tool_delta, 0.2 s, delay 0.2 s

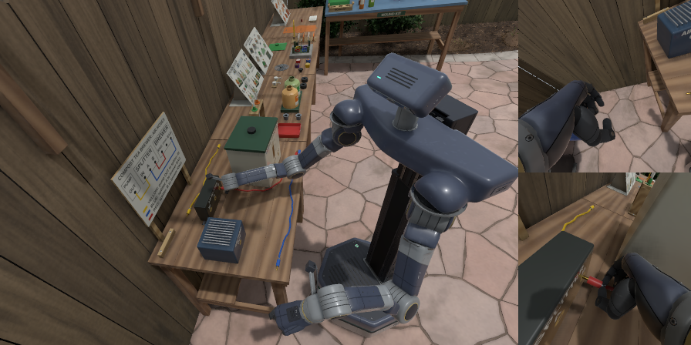R -304 1025 919, -33 94 7, 19 0 98, 1, tips 19 33 108, 19 52 109, 6 45 63, -10 44 56, -22 42 51. L -34 902 267, -3 98 17, 99 0 14, 15, tips 17 -26 107, 17 -68 108, 6 -43 74, -10 -40 66, -21 -39 60. Base. Camera 1868, -10 71 70, 99 14 0

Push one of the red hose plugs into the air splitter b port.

R517495501500501500499t501525482i506475478m500500500r500500500l500500500 L500500500500500500501t500500500i500500500m500500500r500500500l501500499 B500500500
